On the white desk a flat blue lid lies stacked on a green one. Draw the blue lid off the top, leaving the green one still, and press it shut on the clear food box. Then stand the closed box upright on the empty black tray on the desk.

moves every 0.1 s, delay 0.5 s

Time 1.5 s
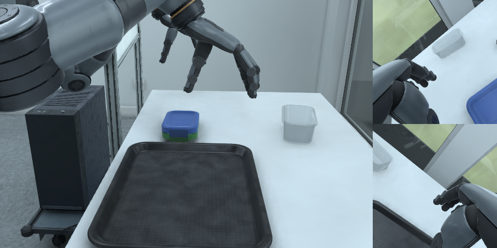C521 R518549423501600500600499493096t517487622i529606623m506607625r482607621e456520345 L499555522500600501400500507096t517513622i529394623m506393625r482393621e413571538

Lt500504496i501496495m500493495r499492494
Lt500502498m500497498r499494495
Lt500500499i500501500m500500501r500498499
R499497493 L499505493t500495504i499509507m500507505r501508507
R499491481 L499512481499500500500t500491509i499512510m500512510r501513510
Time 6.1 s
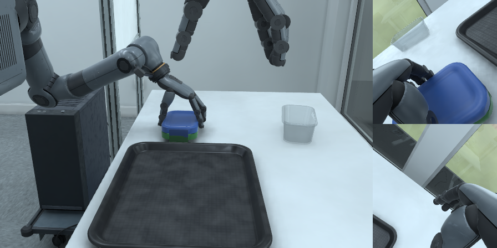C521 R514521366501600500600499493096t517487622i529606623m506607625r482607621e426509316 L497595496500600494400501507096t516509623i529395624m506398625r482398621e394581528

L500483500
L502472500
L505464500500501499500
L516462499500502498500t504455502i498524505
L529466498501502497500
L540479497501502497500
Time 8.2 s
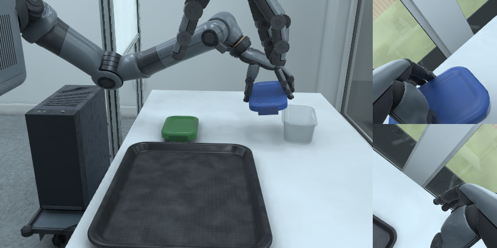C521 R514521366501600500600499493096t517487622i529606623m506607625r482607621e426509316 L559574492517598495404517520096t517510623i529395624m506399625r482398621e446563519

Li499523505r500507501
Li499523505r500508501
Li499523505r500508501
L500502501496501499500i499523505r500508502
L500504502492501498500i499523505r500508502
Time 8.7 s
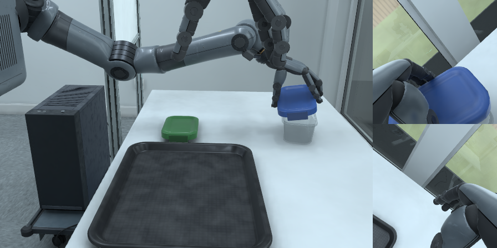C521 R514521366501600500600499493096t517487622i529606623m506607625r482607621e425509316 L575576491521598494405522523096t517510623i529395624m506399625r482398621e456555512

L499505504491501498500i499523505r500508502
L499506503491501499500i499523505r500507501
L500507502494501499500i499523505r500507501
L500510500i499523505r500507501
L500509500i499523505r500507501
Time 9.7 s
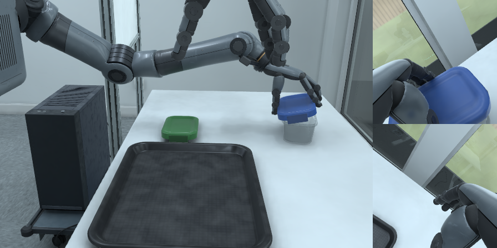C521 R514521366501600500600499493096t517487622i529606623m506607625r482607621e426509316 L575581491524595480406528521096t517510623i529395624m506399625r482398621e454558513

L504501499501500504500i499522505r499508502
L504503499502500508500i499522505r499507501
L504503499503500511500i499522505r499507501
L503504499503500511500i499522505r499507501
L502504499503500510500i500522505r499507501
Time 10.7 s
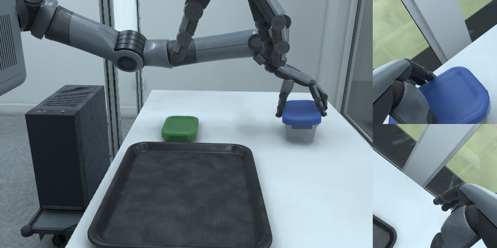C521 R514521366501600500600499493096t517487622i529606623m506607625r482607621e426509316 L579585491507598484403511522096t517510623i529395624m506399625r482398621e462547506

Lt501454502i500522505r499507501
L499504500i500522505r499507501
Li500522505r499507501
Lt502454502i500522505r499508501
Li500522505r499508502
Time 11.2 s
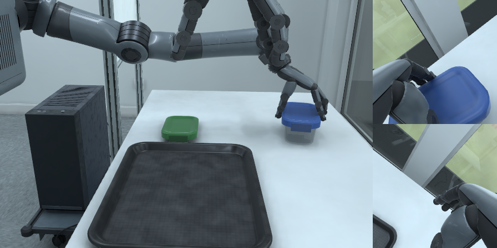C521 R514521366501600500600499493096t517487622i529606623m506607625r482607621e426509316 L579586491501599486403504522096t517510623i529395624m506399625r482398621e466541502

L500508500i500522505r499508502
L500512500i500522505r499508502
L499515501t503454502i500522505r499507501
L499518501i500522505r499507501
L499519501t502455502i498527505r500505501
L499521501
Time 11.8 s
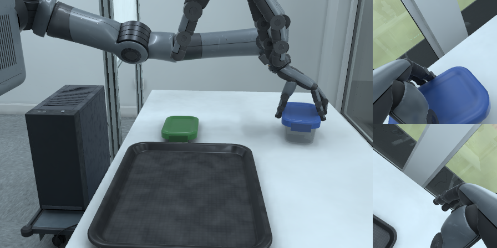C521 R514521366501600500600499493096t517487622i529606623m506607625r482607621e426509316 L579586491501599486403504522096t516510623i529395624m506399625r482398621e466541502

hold
L499519501
L499515501
L499510501
L499505501
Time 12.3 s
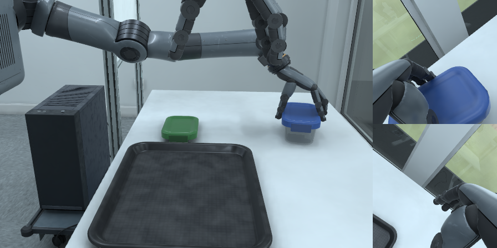C521 R513521366502600500600498493096t517487622i529606623m506607625r482607621e425509316 L579587491502599486403505522096t516510623i529395624m506399625r482398621e466540501

L499499501
L499492501
L500486500
L500482500
L500482500
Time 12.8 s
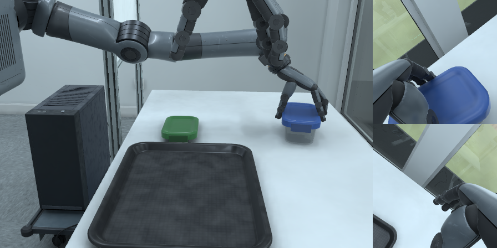C521 R513521366501600500600499493096t517487622i529606623m506607625r482607621e425509316 L579587490502599486403505522096t516509623i529396624m506399625r482397621e466541501

L500485500
L500490500
L500495500
hold
hold
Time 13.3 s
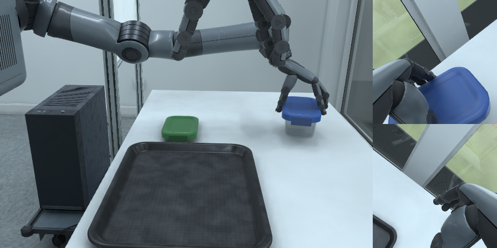C521 R514521366501600500600499493096t517487622i529606623m506607625r482607621e426509316 L579581491501599486403504522096t516509623i529396624m506399625r482397621e466541503

hold
L491495491
L480491482
L471491474500499500500
L466492469
L462495465499499501500
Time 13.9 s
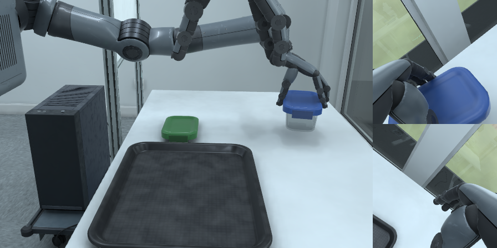C521 R514521366501600500600499493096t517487622i529606623m506607625r482607621e426509316 L579577491501599486403504522096t516509623i529396624m506399625r482397621e466540504

L460498463499498501500
L459499462t504454502r500506501
L459499462500498500500
L459499461
L460500462500498501500
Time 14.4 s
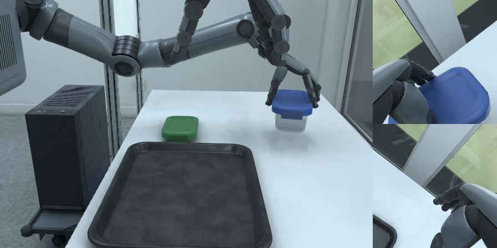C521 R514521366501600500600499493096t517487622i529606623m506607625r482607621e426509316 L567574480501599486402504521096t516509623i529396624m506399625r482397621e459553508

L459500462e488516492
L459500462500499501500e489514492
L460499462500498501500
L460499461
L460499462500499500500
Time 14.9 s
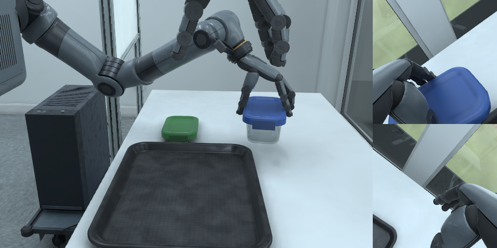C521 R514521366501600500600499493096t517487622i529606623m506607625r482607621e426509316 L546573460502599486402505518096t516509623i529396624m506399625r482398621e448567507

L460500462500499500500
L462505465500499501500
L465511468
L475519477
L486525488
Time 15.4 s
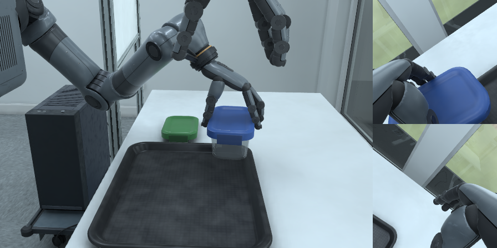C521 R514521366501600500600499493096t517487622i529606623m506607625r482607621e426509316 L524574439502599486401504514096t516509623i529396624m506399625r482398621e442575501

L495523496
L499517499
L500509500
hold
hold
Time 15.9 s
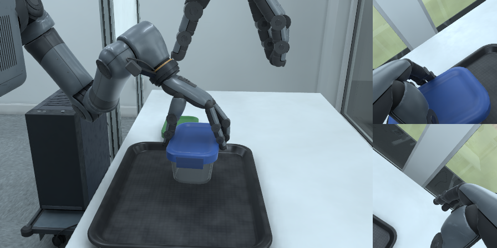C521 R514521366501600500600499493096t517487622i529606623m506607625r482607621e426509316 L505578422502599486401504513096t516509623i529396624m506399625r482398621e435580495

Lt502466504i499519504m500513500r500504501
Lt501489503i500506502m500504500r500501500
Lt500501500i500499500m500499500r500499500
Li500499500m500499500r500499500
Lt500499500i500499499m500498500r500498500
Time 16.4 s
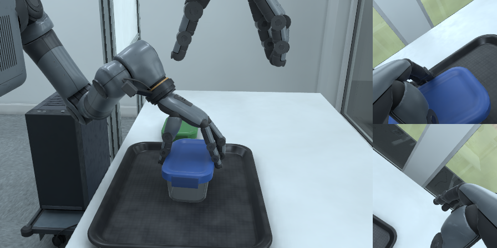C521 R514521366501600500600499493096t517487622i529606623m506607625r482607621e426509316 L503586421501599486401503513096t516510623i529396624m506399625r482398621e432582496

L500500500t500499500i500498499m500498500r500497500
Lt500504499i501495497m500494499r499494499
Lt500508496i501493496m500492497r499493497
Lt501506497i500496498
Li500499500
L500498500t500502499i500499500m500497498r500497498
L500491500t500502499i500499499m500497498
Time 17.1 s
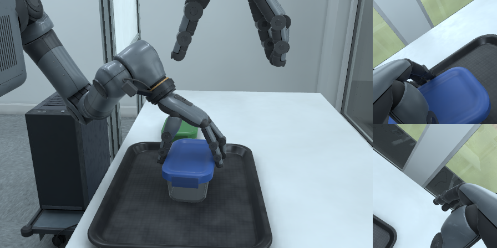C521 R514521366501600500600499493096t517487622i529606623m506607625r482607621e426509316 L503586421501599486401503513096t516512622i529393623m506395625r482394621e432582496

L499481500r500498499e510494500
L499469501i500499499e522486505
L499461503e525484502
L497456510e519487498
L495457517e513490498
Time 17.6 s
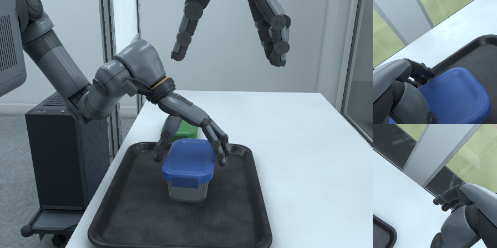C521 R514521366501600500600499493096t517487622i529606623m506607625r482607621e426509316 L503585421501599486401503513096t517520618i530388620m506387621r481387617e432582496

L494465522e508493502
L494476522
L496487514
L498496505
hold
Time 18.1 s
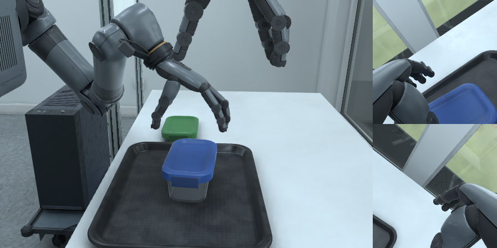C521 R514521366501600500600499493096t517487622i529606623m506607625r482607621e426509316 L502566423502599486401504513096t517521618i530387619m506385620r481386617e441576496

hold
hold
hold
hold
hold
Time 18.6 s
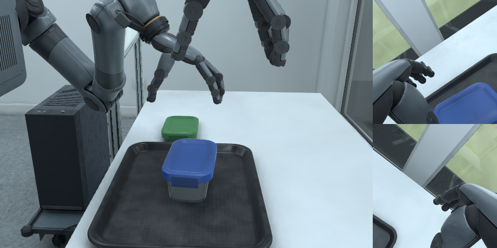C521 R514521366501600500600499493096t517487622i529606623m506607625r482607621e426509316 L500557431502599486401503513096t517521618i530387619m506385620r481386617e443574497

hold
hold
hold
hold
hold
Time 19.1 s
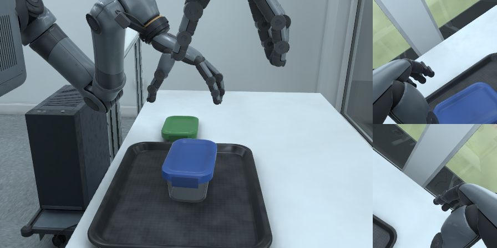C521 R514521366501600500600499493096t517487622i529606623m506607625r482607621e426509316 L500557431502599486401503513096t517521618i530387619m506385620r481386617e443574497

hold
hold
hold
hold
hold
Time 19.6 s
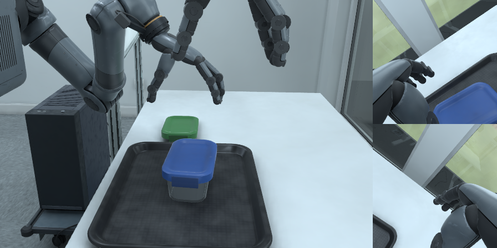C521 R514521366501600500600499493096t517487622i529606623m506607625r482607621e426509316 L500557431502599486401503513096t517521618i530387619m506385620r481386617e443574497

done
